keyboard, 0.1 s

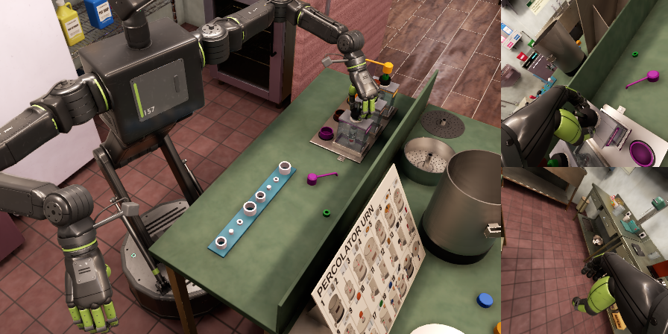R -280 801 386, 0 100 -1, 30 -1 -95, 50, tips 15 14 124, 21 79 125, 4 80 125, -12 80 122, -27 82 109. L 341 908 1101, 0 100 0, -50 0 87, 33, tips 15 -22 124, 24 -71 125, 6 -70 125, -10 -41 57, -21 -40 52. Base. Camera 1066, -1 73 69, 100 1 0

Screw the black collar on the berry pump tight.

L> e9 x15 middle 0 -1 1 little 0 -1 -1
